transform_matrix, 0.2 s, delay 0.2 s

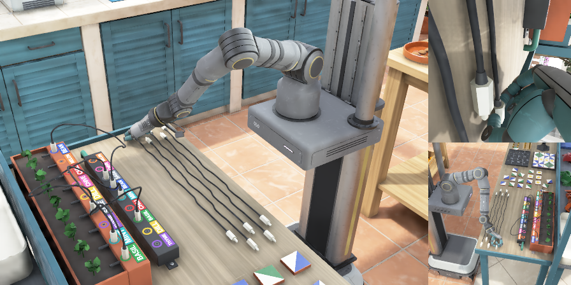R 488 -286 2, 5 -71 -71, 100 7 0, 5, tips 14 27 90, 15 52 92, 6 36 62. Base. Camera 954 982 841, -44 -72 -54, -85 52 0
matrix: -0.052 0.997 0.053 0.488 0.705 0.075 -0.705 -0.286 -0.707 0.001 -0.707 0.002; gripper: 0.005; thumb: 0.014 0.027 0.090; index: 0.015 0.052 0.092; middle: 0.006 0.036 0.062
base: 0.000 0.000 0.000

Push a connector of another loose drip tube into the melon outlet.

matrix: -0.056 0.997 0.048 0.487 0.705 0.073 -0.705 -0.287 -0.707 -0.005 -0.707 0.010; gripper: 0.000; thumb: 0.016 0.042 0.083; index: 0.018 0.037 0.083; middle: 0.006 0.036 0.059
